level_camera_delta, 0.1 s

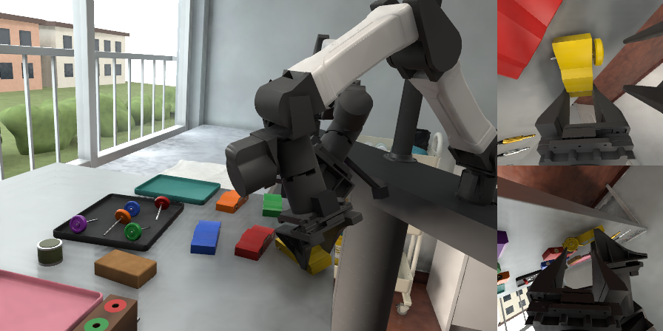R 144 252 617, -48 65 -59, 32 -50 -81, 46. L 125 290 543, 40 91 -12, 83 -31 46, 40. Camera 1090, 2 27 96, 100 -8 0

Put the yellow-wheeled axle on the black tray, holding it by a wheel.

L502500500500494498490
